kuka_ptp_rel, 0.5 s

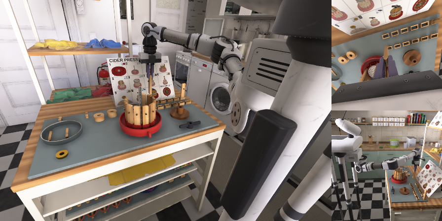R joints 30 105 -86 73 -77 98 44, 836 82 215, 0 -1 -100, 1 -100 1, 10. Torso joints 666. Base. Camera 31 349 477, 79 -37 -49, -39 -92 5

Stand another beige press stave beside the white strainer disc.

PTP_REL {A1 -3.67, A2 2.91, A3 -1.78, A4 13.28, A5 4.24, A6 -5.09, A7 56.04}
GRIP(0.0)
SET_torso({t1 0.8})
